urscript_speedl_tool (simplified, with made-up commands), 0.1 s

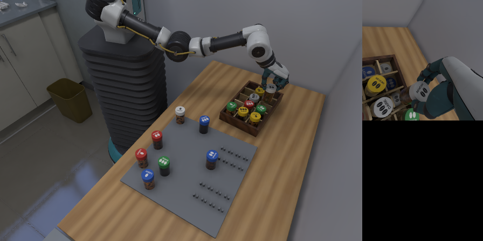R 370 593 756, 1 100 -1, 100 -1 5, 35, tips 15 21 124, 24 70 126, 6 71 126, -11 42 56, -22 42 51. Base. Camera 757, 0 72 69, 100 0 0

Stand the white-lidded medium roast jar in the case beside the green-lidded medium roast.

speedl(in_tool([0.006, 0.008, 0.149, -0.02, -0.08, 0.01]), a=5)
rq_move(202)
set_thumb([0.000, 0.000, 0.000])
set_index([0.000, 0.000, 0.000])
set_middle([0.000, 0.000, 0.000])
set_ring([0.000, 0.000, 0.000])
set_little([0.000, 0.000, 0.000])
set_base([0.000, 0.000, 0.00])
